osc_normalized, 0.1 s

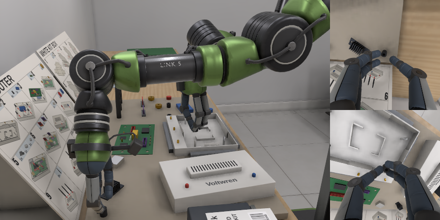R 481 50 79, -6 16 -98, -45 88 17, 3, tips 0 -11 145, 12 8 146, -12 9 147. L 716 314 60, -1 -10 -99, 9 99 -10, 19, tips 0 19 145, 12 -17 147, -12 -17 147. Base. Camera 643 804 435, -10 -92 -38, -99 11 -1

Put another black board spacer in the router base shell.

[0.006, 0.023, -0.008, -0.005, 0.002, 0.007, 1.00, 0.000, 0.000, 0.000, 0.000, 0.000, 0.000, 0.000, 0.000, 0.000, 0.000, 0.000, 0.000, 0.000, 0.000, 0.000, 0.70, 0.000, 0.000, 0.000, 0.000, 0.000, 0.000, 0.000, 0.000, 0.000, 0.000, 0.000, 0.000]
